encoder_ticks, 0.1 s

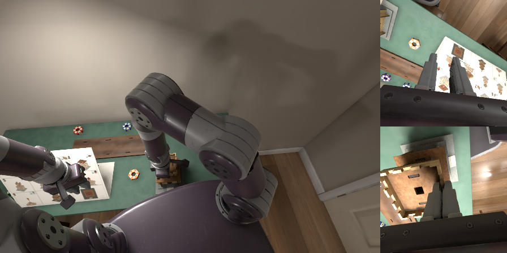R joints -39 29 38 111 -5 3 -31, 277 -11 988, -1 -1 -100, -97 25 0, 7. L joints 19 2 28 132 0 17 -13, 280 267 1121, 1 0 -100, -10 100 0, 24. Torso joints 890. Base. Camera 7 -22 1752, 51 -18 -84, -34 -94 0
1600,2379,2481,3307,1989,2080,1693,7,2268,2071,2364,3555,2045,2244,1896,24,890,0,0,2048

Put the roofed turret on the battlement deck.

1599,2362,2483,3314,1982,2084,1703,8,2268,2071,2364,3555,2045,2244,1896,24,890,0,0,2048
